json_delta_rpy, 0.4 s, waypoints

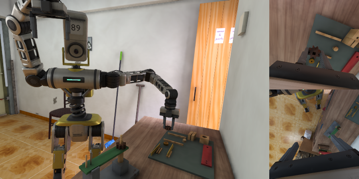R 341 -25 1410, 0 0 -100, 0 100 0, 110. L 195 568 944, 0 0 -100, 53 85 0, 37. Base. Camera 989 213 1311, -97 16 -17, 16 99 5

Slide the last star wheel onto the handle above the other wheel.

{"right": {"position": {"x": 0.0, "y": -0.1, "z": 0.0}}, "left": {"position": {"x": 101.5, "y": -101.9, "z": 52.4}, "rotation": {"roll": -0.3, "pitch": 0.0, "yaw": -5.8}, "grip": 0.25}, "base": {"forward": -0.1, "left": -0.1, "turn_left": 0.0}}
